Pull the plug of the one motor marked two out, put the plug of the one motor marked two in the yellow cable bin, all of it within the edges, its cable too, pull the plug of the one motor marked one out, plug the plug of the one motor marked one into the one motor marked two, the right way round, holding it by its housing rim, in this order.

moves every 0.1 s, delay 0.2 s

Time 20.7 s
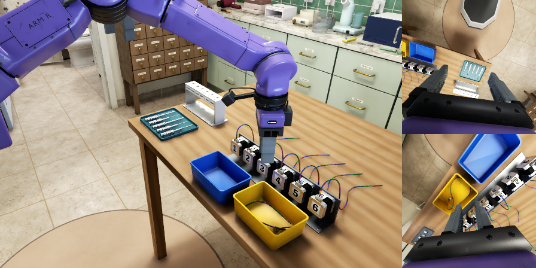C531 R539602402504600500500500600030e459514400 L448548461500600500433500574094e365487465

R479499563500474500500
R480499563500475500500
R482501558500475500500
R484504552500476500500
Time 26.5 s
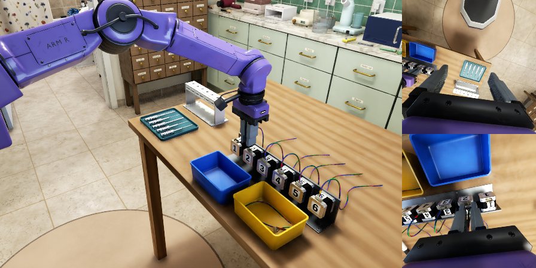C531 R536617434502600502445500583013e462532406 L448548461500600500433500574094e365487465

hold
hold
hold
hold
hold
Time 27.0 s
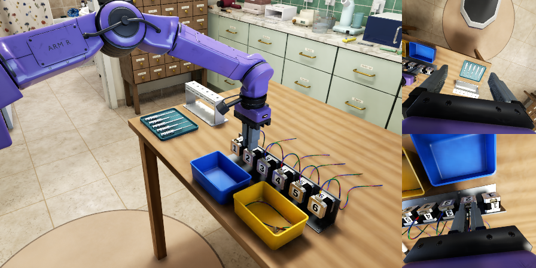C531 R537619433503600502445500583013e463533406 L448548461500600500433500574094e365487465

R500502500
R500503500
R500504500
R500505500
R500506500
R500507500
R500509500
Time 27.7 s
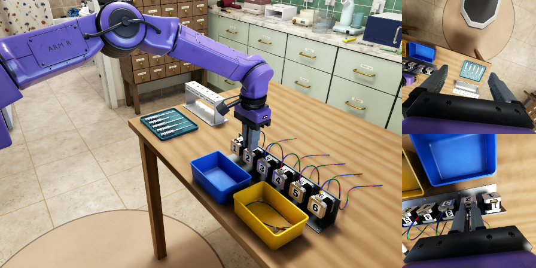C531 R537620433503600502445500583013e463533406 L448548461500600500433500574094e365487465

R500511500
R500512499
R500514499
R500514500
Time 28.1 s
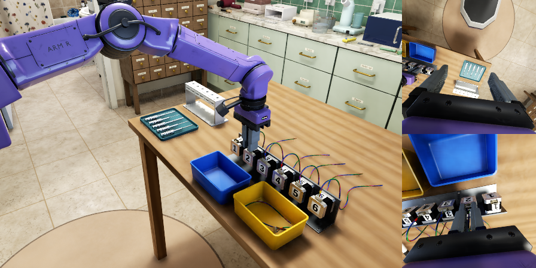C531 R537620433503600502445500583013e463534406 L448548461500600500433500574094e365487465

hold
R500507500
R500504500
R500502500
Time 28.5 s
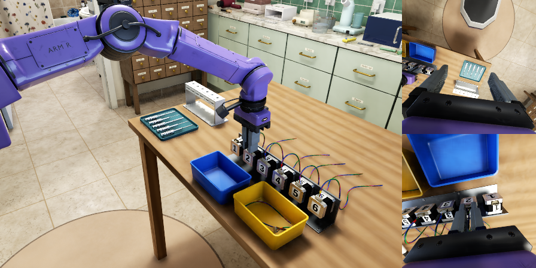C531 R537621433503600502445500583013e463535405 L448548461500600500433500574094e365487465

R500500500
hold
R500499500
hold
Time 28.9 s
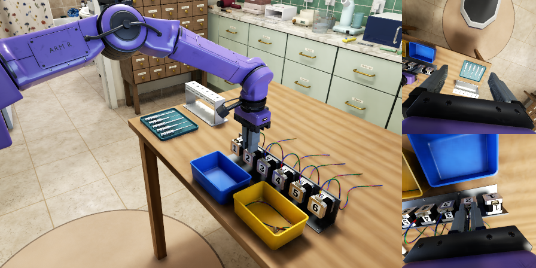C531 R537621433503600502445500583013e463534405 L448548461500600500433500574094e365487465

hold
R500499500500500500517
hold
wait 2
R500501500
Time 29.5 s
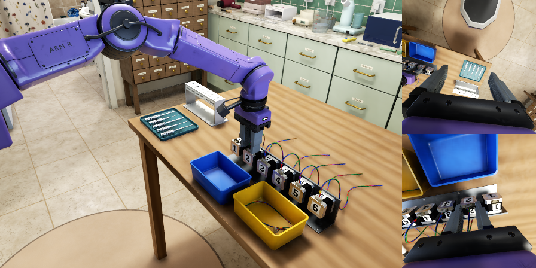C531 R537620433503600502445500583030e463534405 L448548461500600500433500574094e365487465

R500495500
R499487500
R496475498
R493465496
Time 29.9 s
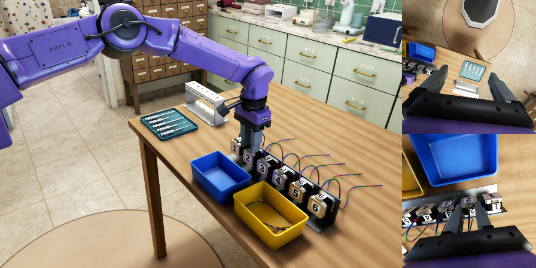C531 R537619433502600502445500583030e463533405 L448548461500600500433500574094e365487465

R488457492e481458503
R483453489
R482455488
R482460489
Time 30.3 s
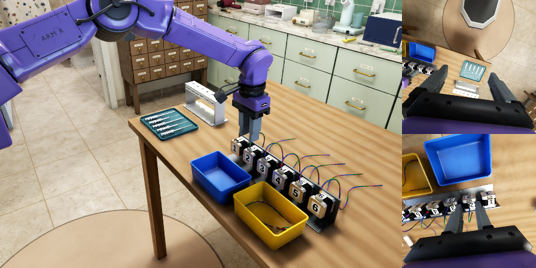C531 R534606431503600502445500583030e458521406 L448548461500600500433500574094e365487465

R486470490
R490479493
R494489495
hold
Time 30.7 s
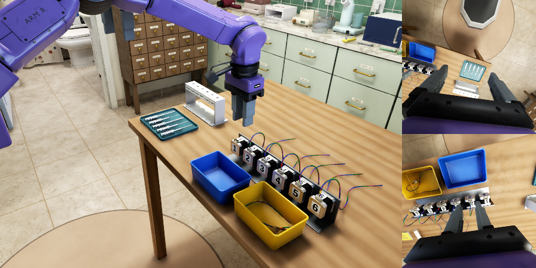C531 R529595428503600502445500583030e452511406 L448548461500600500433500574094e365487465

hold
hold
hold
hold
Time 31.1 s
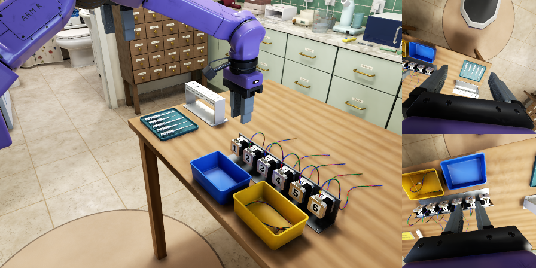C531 R528593427503600502445500583030e451509405 L448548461500600500433500574094e365487465

hold
hold
hold
hold
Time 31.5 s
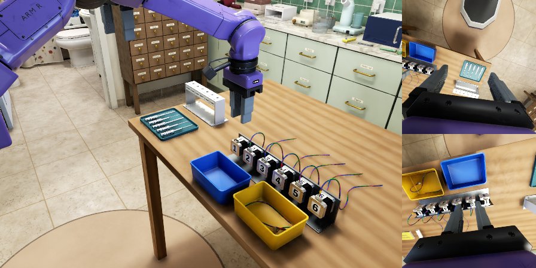C531 R528593427503600502445500583030e451509405 L448548461500600500433500574094e365487465

hold
hold
hold
hold
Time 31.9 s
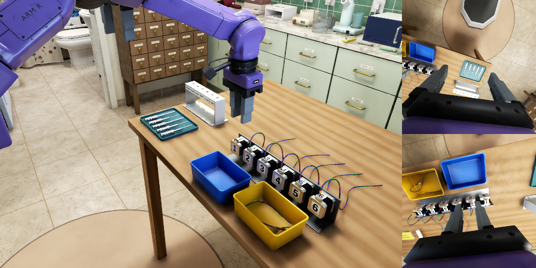C531 R528593427503600502445500583030e451509405 L448548461500600500433500574094e365487465

done
